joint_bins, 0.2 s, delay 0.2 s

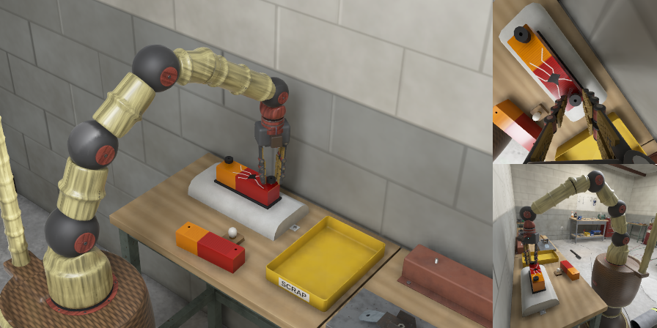R joints 3 22 21 81 0 56 115, 666 -36 138, -1 0 -100, 88 -48 -1, 34. Torso joints 141. Camera -635 -1319 1460, 56 60 -57, 73 -68 0

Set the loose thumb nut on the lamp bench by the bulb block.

128 128 128 127 129 129 157 0 128
